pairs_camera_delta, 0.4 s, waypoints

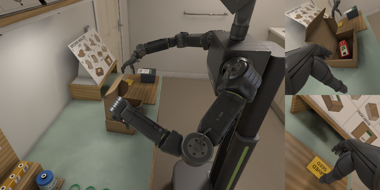R -105 -168 1390, 1 83 55, -99 -8 14, 71, tips 13 -3 104, 18 81 106, 3 81 105, -11 82 102, -23 82 89. L -85 116 860, 13 73 67, 38 59 -71, 81, tips 13 10 103, 18 -89 104, 3 -89 106, -11 -90 102, -24 -88 86. Base. Camera 1599, -1 -83 -56

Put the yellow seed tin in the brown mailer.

R: position x=-7 y=-8 z=+15 rotation rx=+0.7 ry=+1.0 rz=+0.9 grip=+1 thumb thumb_x=+0 thumb_y=+0 thumb_z=+0 index index_x=+0 index_y=+0 index_z=+0 middle middle_x=+0 middle_y=+0 middle_z=+0 ring ring_x=+0 ring_y=+0 ring_z=+0 little little_x=+0 little_y=+0 little_z=+0 | L: position x=+0 y=+0 z=+0 thumb thumb_x=+0 thumb_y=+0 thumb_z=+0 index index_x=+0 index_y=+0 index_z=+0 middle middle_x=+0 middle_y=+0 middle_z=+0 ring ring_x=+0 ring_y=+0 ring_z=+0 little little_x=+0 little_y=+0 little_z=+1 | base forward=+0 left=+0 turn_left=+0.0
